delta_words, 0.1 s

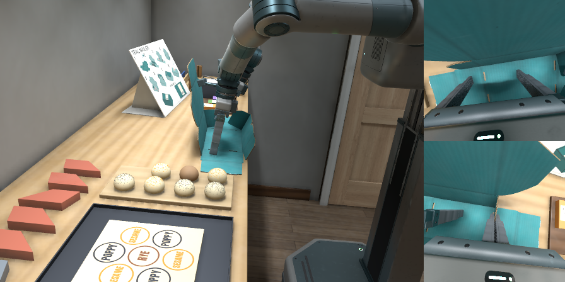R 49 439 1335, -39 92 1, 3 0 100, 3. L 36 473 1157, -14 99 1, 7 0 100, 128. Base. Camera 489, 2 37 93, 100 -5 0

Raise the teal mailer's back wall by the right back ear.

R right 8 down 17 tipright 3 open 1 L down 14 near 2 ccw 1 open 1 B500500500
